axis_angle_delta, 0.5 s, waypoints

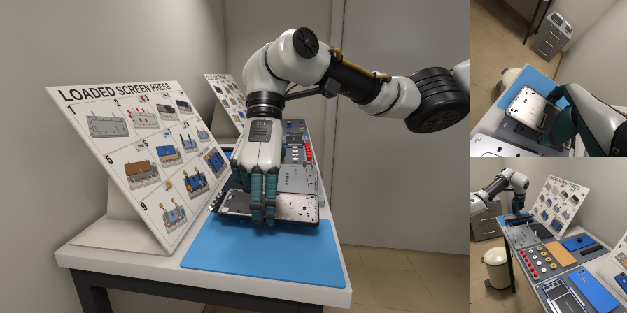R 490 -537 39, -10 -10 -99, 76 63 -14, 70, tips 15 5 124, 24 89 125, 7 90 125, -10 42 56, -22 41 51. Base. Camera 731 -255 240, -51 -80 -31, -83 55 -6

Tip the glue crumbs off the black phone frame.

position: -2.3 -3.7 0.9; rotation: -0.68 0.71 0.18 18.6; gripper: 5.5; thumb: 0.0 1.8 -0.1; index: -0.1 -1.0 0.0; middle: 0.0 -0.8 0.0; ring: 0.0 0.0 0.0; little: 0.0 0.0 0.0
base: 0.0 0.0 0.0
